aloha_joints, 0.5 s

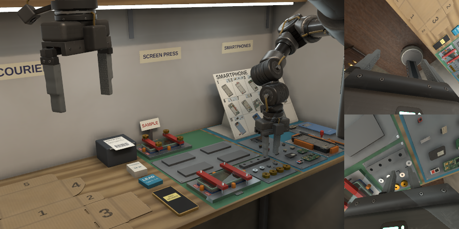R joints 82 55 -122 127 -60 -27 20, 333 -352 905, 1 -1 -100, -69 -72 0, 31. L joints 137 38 -133 99 -75 33 141, 516 367 1258, 0 0 -100, 0 -100 0, 110. Torso joints 865. Base. Camera 133 802 1391, 43 -85 -29, -90 -44 -3
[2.396, 0.670, -2.323, 1.726, -1.307, 0.582, 2.464, 1.00, 1.430, 0.962, -2.136, 2.217, -1.050, -0.471, 0.346, 0.28, 0.865, 0.000, 0.000, 0.000]

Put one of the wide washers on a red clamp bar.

[2.397, 0.670, -2.321, 1.729, -1.307, 0.581, 2.467, 1.00, 1.393, 1.049, -2.139, 2.184, -0.994, -0.470, 0.234, 0.28, 0.865, 0.000, 0.000, 0.000]
